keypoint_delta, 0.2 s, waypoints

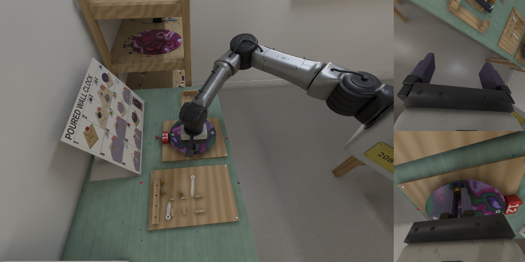R -9 619 413, 0 100 -3, -100 0 -6, 12. L 404 384 -182, -59 81 2, -31 -25 92, 94. Base. Camera 659, 0 79 62, 100 -1 0

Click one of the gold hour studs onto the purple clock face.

R500500500515500501485500499 L500500500 B500500500
